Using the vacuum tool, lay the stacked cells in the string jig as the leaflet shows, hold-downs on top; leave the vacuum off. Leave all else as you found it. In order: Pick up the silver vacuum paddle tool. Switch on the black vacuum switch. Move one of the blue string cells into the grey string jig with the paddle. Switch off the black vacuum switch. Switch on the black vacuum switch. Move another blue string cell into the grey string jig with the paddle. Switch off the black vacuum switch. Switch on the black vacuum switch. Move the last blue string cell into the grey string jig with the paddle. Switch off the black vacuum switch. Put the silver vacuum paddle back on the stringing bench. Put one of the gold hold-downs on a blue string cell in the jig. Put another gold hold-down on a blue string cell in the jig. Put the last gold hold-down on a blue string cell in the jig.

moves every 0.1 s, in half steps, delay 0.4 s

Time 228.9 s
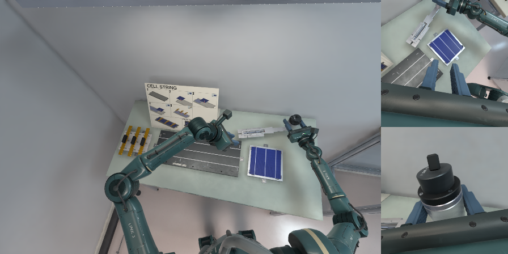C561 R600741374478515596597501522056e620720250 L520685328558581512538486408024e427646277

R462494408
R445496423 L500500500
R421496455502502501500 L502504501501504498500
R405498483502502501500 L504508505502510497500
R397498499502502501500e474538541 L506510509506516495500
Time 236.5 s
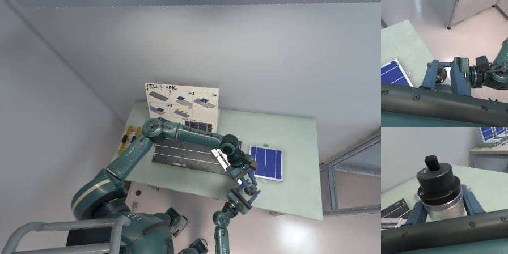C561 R541740292574514565566500425056e499740181 L535709286539571442417500444024e440669336

R520498457500538500500 L435504576500472500500
R518500463500536500500 L435504576499472502500
R517500468502536501500 L435504576499470502500
R518500476502536501500 L433504577500470500500e408490508
R521500483502534501500 L432504576500470500500
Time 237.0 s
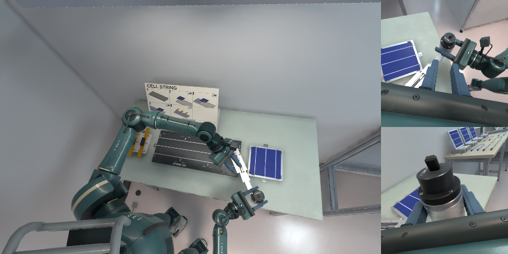C561 R549738281590515542542500409056e493743184 L520704304553570453433500426024e418663347

R528504493500528500500 L433504577500470500500
R532504504500520500500 L436502574500472500500
R530506510502514501500 L443504565499476502500
R523504510502508501500 L454504553499480502500e444500490
R512502504 L465502539500484500500
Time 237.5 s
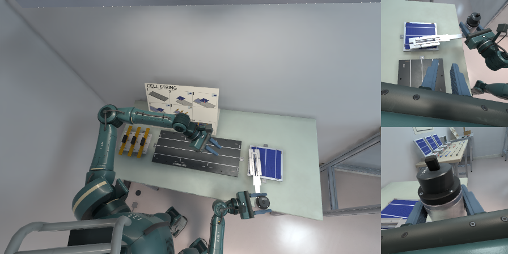C561 R555739273598515509509500400056e488745195 L502705325564570470457500410024e392661351

L477500527500490500500
L487502513
R499498502501500498500 L496500505502498501500
hold
L500500500500500500500
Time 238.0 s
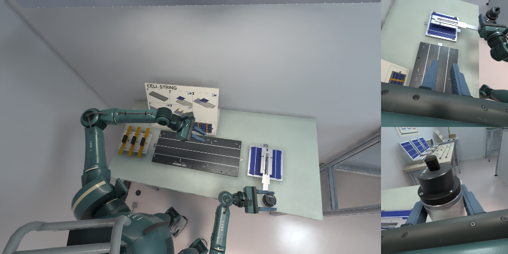C561 R561740275599515496497499400056e490743204 L487705342569570484478499403024e374662348

hold
hold
hold
hold
hold
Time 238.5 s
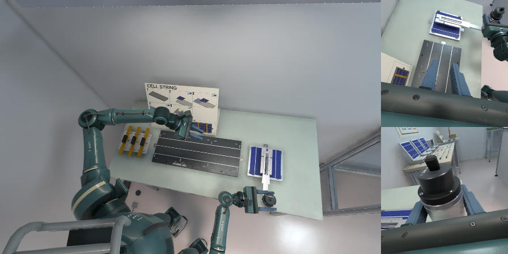C561 R561740275599515497497499400056e490743204 L486706343569571485480500402024e372663348

hold
R498500499
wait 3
R502512501
R500526503
R500522503
R500512500
R500504500
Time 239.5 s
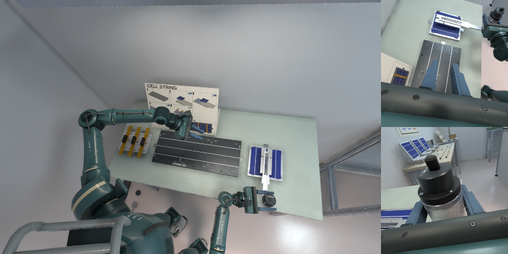C561 R561740275599515497497499400056e489743204 L486706343569571485480499402024e372663348

hold
hold
R500498500
R500492500
R500486500
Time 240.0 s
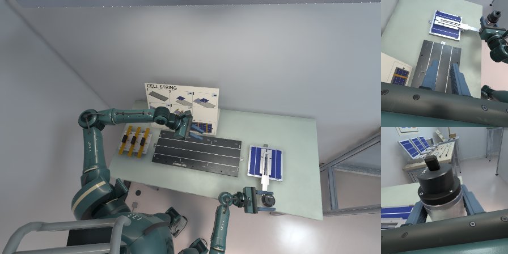C561 R561745275599514497497500400056e489743204 L486706343569571485480500402024e372663348

R500476500
R498468499
R498476499
hold
hold
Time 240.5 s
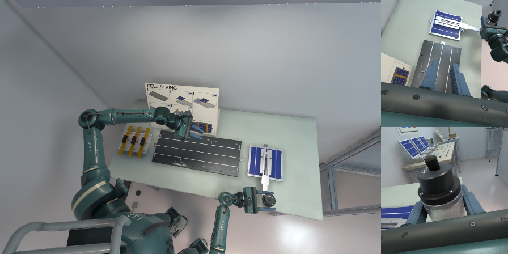C561 R561743275599515497497499400056e489743204 L486706343569571485480499402024e372663348

hold
R497498500
R484494501501494498500
R467490500501486498500
R453488499503478500500
R445486503504474498500
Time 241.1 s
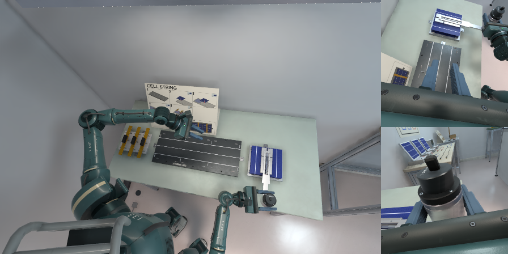C561 R561739275599515497497499400056e490743204 L486706343569571485480499402024e372663348

R447488513502468497500
R453492525501464498500
R460496532500464500500
R467498540501464498500
R468498546501462498500
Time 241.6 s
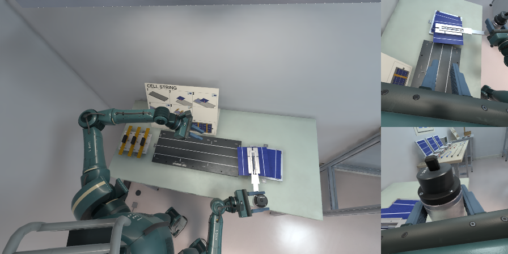C561 R550737276598514515515500401056e487744196 L486706343569571485480499402024e372663348

R467498550502462501500
R466498552502464501500
R461498558502462501500
R460498562502462501500
R457498566502462501500
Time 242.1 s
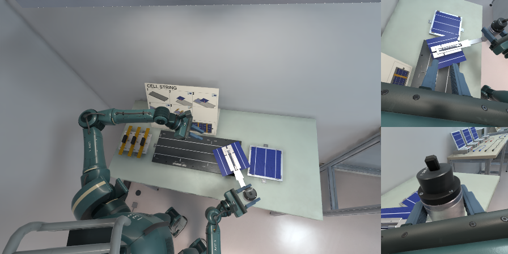C561 R540737286586514549549499413056e490744186 L486706343569571485480499402024e372663348

R452498569501464498500
R448500571500464500500
R445498576502462501500
R440498578502462501500
R434498583502462501500
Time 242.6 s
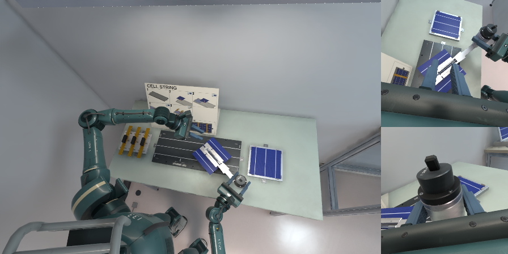C561 R528737303564514576577500436056e498741186 L486706343569571485480499402024e372663348

R430498585500462503500
R424500583500466503500
R421502580502470501500
R418506578502474501500e488488571
R420506572499478502500e478490569
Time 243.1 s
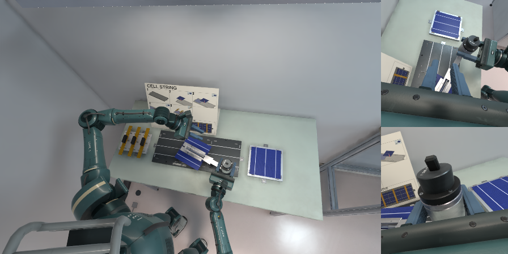C561 R512737324533513593594500467056e506738197 L486706343569571485480500402024e372663348

R429506559499484502500 L501508498
R443504545500490503500 L501518498
R460504532500494503500 L501524498
R473502522500494503500 L501522498
R487500510 L501514498
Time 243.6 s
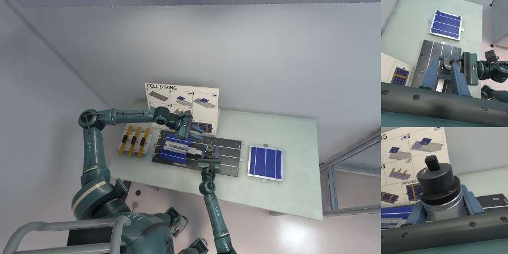C561 R490739344509514599600499491056e505734215 L486706343569571485480500402024e372663348

R496498502500500500500
hold
R498498499500500503500
hold
hold
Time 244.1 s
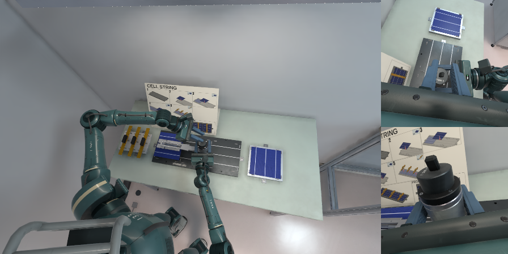C561 R482740351504514599600500496056e500733223 L486711343569571485480499402024e373665348

R500512497 L498532496502500501500
R496524495 L498562493502502501500
R495524496 L499564494e506510502
R498514499499500502500 L501550498e508508503
R501508498 L500538500
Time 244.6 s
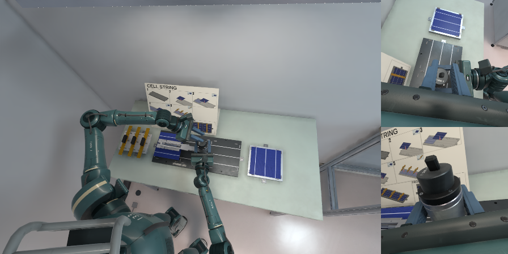C561 R482740351504514599600500496056e500733223 L486711343569571486480500402024e373665348

R501508498 L500530500
L500516503
L501504506
L503500512
L504500518
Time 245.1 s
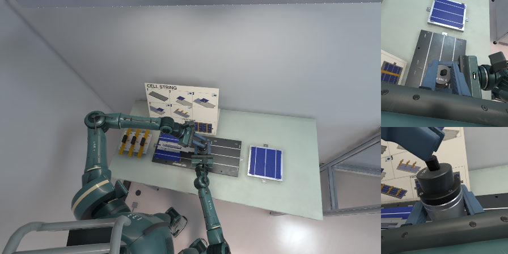C561 R482745350504514599600500496056e497735222 L486726342569571485479500402024e375668349

L503500515
L500500503
L498500493
R498498499 L495500484
L497500485
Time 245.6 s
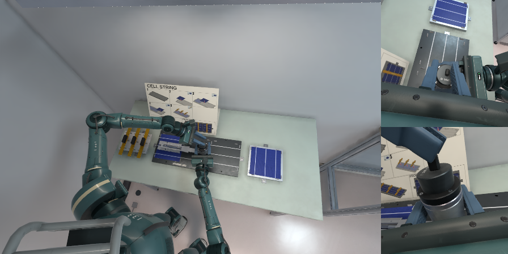C561 R482745350504515599600500496056e497735222 L486728345569571485479500402024e376669349

L499500494
hold
hold
R500490500 L498492496
R500482500 L498486493499502502500
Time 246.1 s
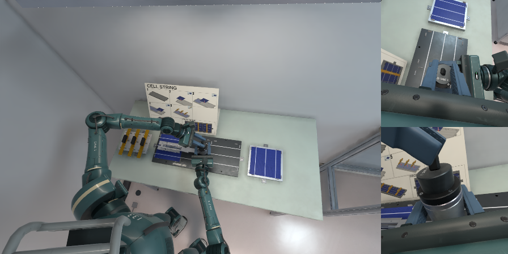C561 R482745350504514599600500496056e496735222 L486728343569571485479500402024e375669349

R500480500 L498482493
R500482500 L498484493
R500488500 L495490486
L495496481
L498500483
L499496494
